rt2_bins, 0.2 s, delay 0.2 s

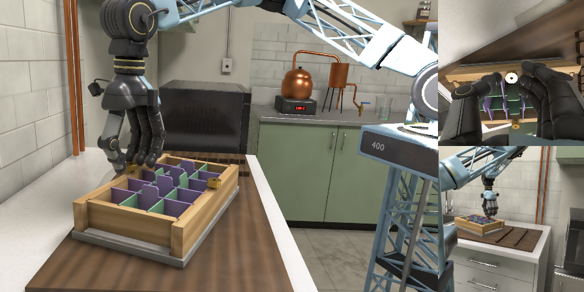R 751 -198 117, 0 -1 -100, -78 -63 1, 37, tips 0 -31 176, 30 28 179, 0 29 178, -30 28 178. Camera 865 461 331, -42 -87 -26, -90 42 6

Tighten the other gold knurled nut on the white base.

0 127 128 128 127 128 193 193 128 128 128 128 128 128 128 128 128 128 128 128
